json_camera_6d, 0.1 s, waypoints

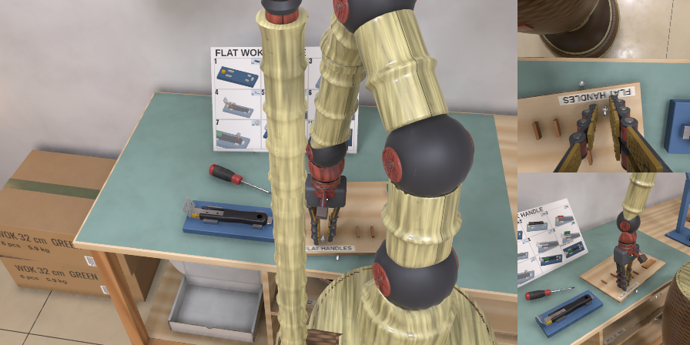R 157 147 1313, 6 71 70, -99 -5 13, 18. Camera 1080, -6 -71 -70
{"arm": {"position": [0.157, 0.147, 1.313], "rotation": [-0.130, 0.698, -0.704, -0.990, -0.048, 0.134], "gripper": 0.018}}

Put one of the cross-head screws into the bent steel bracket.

{"arm": {"position": [0.154, 0.160, 1.324], "rotation": [-0.184, 0.700, -0.690, -0.981, -0.087, 0.174], "gripper": 0.018}}
